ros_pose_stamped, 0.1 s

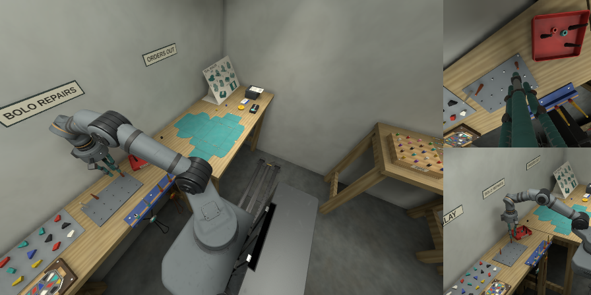R 660 23 945, 0 -1 -100, 18 -98 1, 28. Base. Camera -21 101 1598, 33 -57 -75, -86 -50 0
pose: {position: {x: 0.6598, y: 0.0230, z: 0.9450}, orientation: {x: 0.996, y: 0.089, z: -0.002, w: 0.005}}
gripper: {position: 0.0277}
base: {forward: 0.0000, left: 0.0000, turn_left: 0.000}

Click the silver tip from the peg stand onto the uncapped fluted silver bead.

pose: {position: {x: 0.6666, y: 0.0764, z: 0.9450}, orientation: {x: 0.996, y: 0.089, z: -0.001, w: 0.004}}
base: {forward: 0.0000, left: -0.0001, turn_left: 0.000}
